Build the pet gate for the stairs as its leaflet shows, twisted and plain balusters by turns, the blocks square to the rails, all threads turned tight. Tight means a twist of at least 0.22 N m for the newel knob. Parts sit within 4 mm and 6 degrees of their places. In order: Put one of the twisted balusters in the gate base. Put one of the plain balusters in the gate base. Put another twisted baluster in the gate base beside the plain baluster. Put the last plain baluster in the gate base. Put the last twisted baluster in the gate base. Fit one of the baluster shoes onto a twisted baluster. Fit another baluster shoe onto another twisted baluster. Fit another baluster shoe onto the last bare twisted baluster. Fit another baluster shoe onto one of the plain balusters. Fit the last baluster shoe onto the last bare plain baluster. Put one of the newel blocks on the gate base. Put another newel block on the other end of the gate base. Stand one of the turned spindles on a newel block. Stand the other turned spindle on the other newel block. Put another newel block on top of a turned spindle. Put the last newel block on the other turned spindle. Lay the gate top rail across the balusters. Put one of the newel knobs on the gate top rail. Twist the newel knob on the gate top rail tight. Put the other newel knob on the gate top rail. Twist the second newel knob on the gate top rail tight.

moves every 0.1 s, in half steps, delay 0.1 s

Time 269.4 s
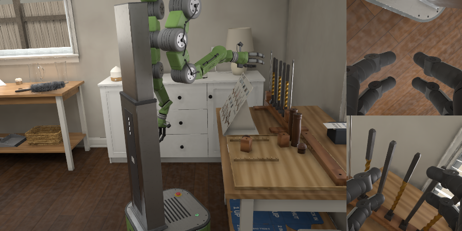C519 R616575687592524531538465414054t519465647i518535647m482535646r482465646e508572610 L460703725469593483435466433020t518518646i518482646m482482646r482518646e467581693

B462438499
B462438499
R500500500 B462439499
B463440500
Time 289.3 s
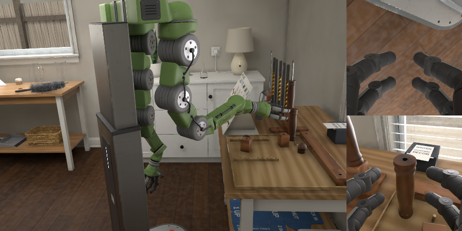C519 R626624606593526525526500403054t519465647i518535646m482535647r482465647e513610536 L450739635469593483434466433020t518518646i518482646m482482646r482518646e458618603

R533510507
R539512509
R541510509
R533508507
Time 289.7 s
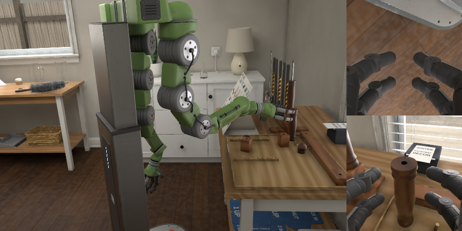C519 R633626608593526525526500403054t519465647i518535646m482535647r482465647e518610539 L450739635469593483434466433020t518518646i518482646m482482646r482518646e458618603

R523506505
R514502503
R506500501
hold
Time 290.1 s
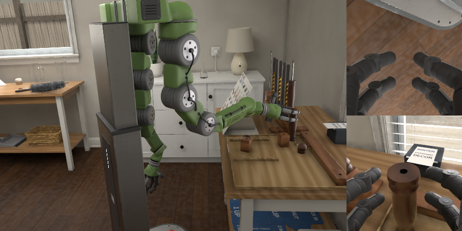C519 R639627609593526525526500403054t519465647i518535646m482535647r482465647e522609543 L450739635469593483434466433020t518518646i518482646m482482646r482518646e458618603

hold
R500498498
hold
Rt500503500i500498501m500497500r500503500
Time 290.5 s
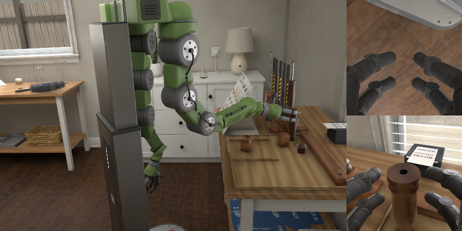C519 R639628609593526525526500403054t519465647i518535646m482535647r482465647e523609543 L450739635469593483434466433020t518518646i518482646m482482646r482518646e458618603

R498498500t500509500i500492501m500491500r500509500
Rt500512500i500488501m500488500r500512500
Rt500504499i500495499m500495499r500505499
Rt500514496i500480494m500480494r500520494
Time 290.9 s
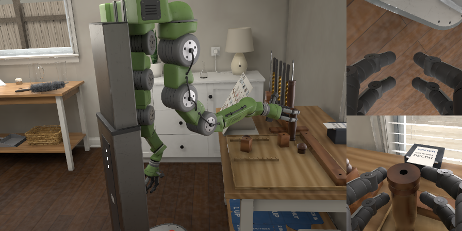C519 R639628609593526525526500403037t519474647i518527647m482526647r482474647e523608543 L450739635469593483434466433020t518518646i518482646m482482646r482518646e458618603

Rt500524490i500467485m500466485r500534485
Rt500531486i500458478m500457477r500544477
R498492500r500543477
R498484500
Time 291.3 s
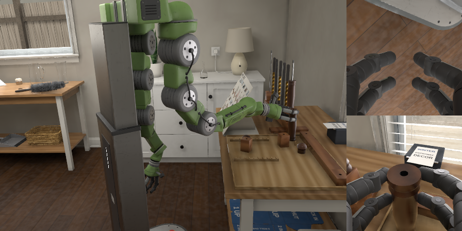C519 R639628609593526525526500403029t519478645i518523646m482523646r482476646e523608543 L450739635469593483434466433020t518518646i518482646m482482646r482518646e458618603

R498470500
R498458500502502500500t499528487i500460479m500459478r500541478
R495440503502506502500
R490426510499512504500
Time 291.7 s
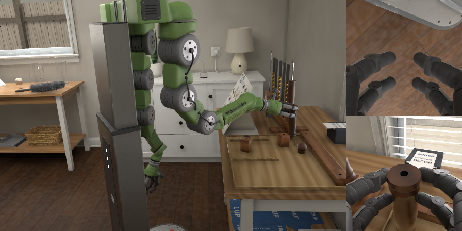C519 R639621610593527524525500403029t519478645i518523645m482524646r482476646e523607543 L450739635469593483434466433020t518518646i518482646m482482646r482518646e458618603

R481414522498520508500
R472408533498526510500
R464408543500530510500
R458408550500534508500
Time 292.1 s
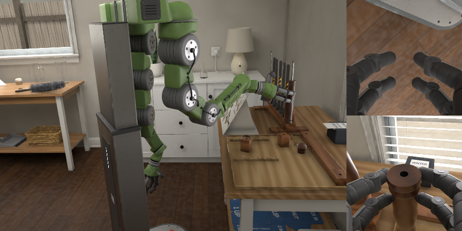C519 R635603615594532509510500400029t518478645i518523645m482524646r482476646e526602550 L450739635469593483434466433020t518518646i518482646m482482646r482518646e458618603

R457408556498538508500
R458412558498538508500
R463418555498534508500t500527488i500461480m500459479
R469430546499528506500
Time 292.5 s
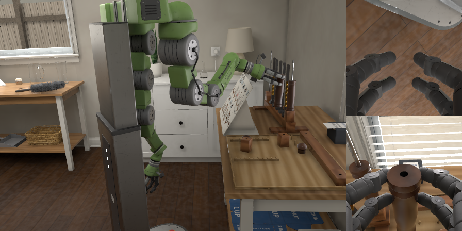C519 R626585626591538485484499401029t518478645i518522645m482524646r482476646e530588570 L450739635468593483434466433020t518518646i518482646m482482646r482518646e458618603

R477450530499520504500
R486468517499512504500
R493484505
hold
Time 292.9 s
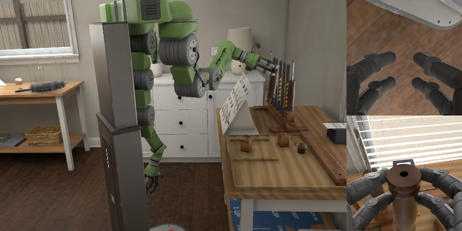C519 R622576632587540472471497404029t518478645i518522645m482523646r482476646e533574583 L450739635469593483434466433020t518518646i518482646m482482646r482518646e458618603

hold
hold
B500501500
B502504500
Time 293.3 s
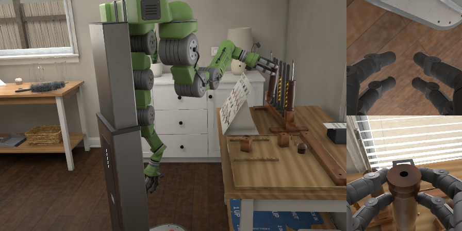C519 R622576632587540473471497404029t518478645i518522645m482523646r482476646e533573583 L450739635469593483434466433020t518518646i518482646m482482646r482518646e458618603

B506510500
B511518500
B515526500
B518534500
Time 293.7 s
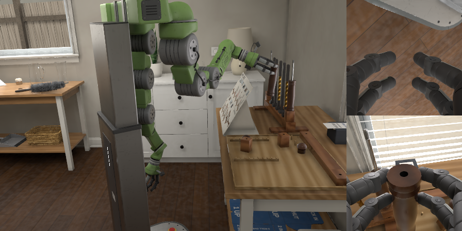C519 R622576637587540473471498404029t518478645i518522645m482523646r482476646e533573588 L451739640469594484434466433020t518518646i518482646m482482646r482518646e458618608

B522540500
B525545500
B528550500
B530555499
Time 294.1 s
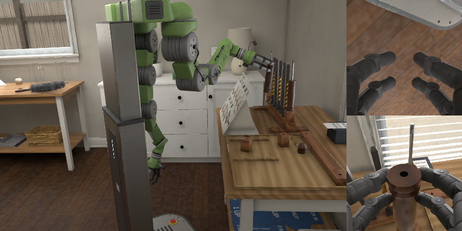C519 R624576658587540473471498404029t518478645i518522645m482523646r482476646e535573607 L452739661469593483434466433020t518518646i518482646m482482646r482518646e459618626

B532558499
B533561500
B534562500
B535563500
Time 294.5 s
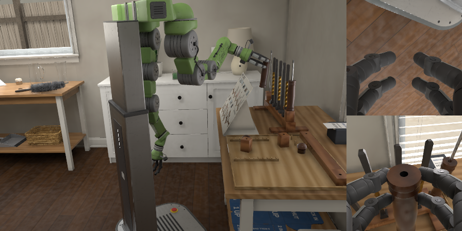C519 R625576687587540473471497404029t518478645i518522645m482523646r482476646e536573634 L454739690468593483434466433020t518518646i518482646m482482646r482518646e461618654

B535562500
B534561500
B532558499
B531555499
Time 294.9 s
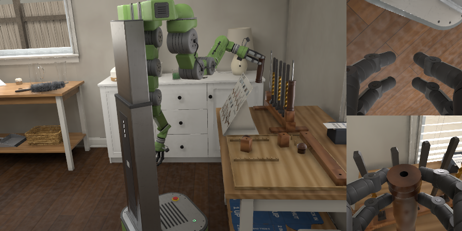C519 R628576717587540472471497404029t518478645i518522645m482523646r482476646e538573665 L456740720469593483434466433020t518518646i518482646m482482646r482518646e463618684

B529552500
B526547500
Ri499462480m499460479r499541478 B522541500
B519534500
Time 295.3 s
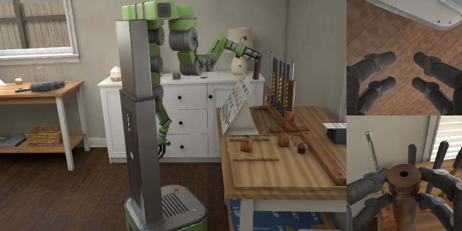C519 R629576741587540472471497404029t518478645i518522645m482523646r482476646e540573690 L458740744469593483434466433020t518518646i518482646m482482646r482518646e465618710

B515527500
B511520500
B507513500
hold
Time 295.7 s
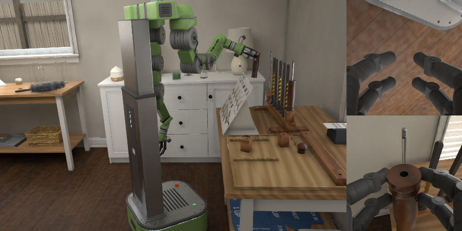C519 R630576753587540472471497404029t518478645i518523645m482524646r482476646e541573704 L459740757468593483434466433020t518518646i518482646m482482646r482518646e466618723

hold
hold
hold
hold
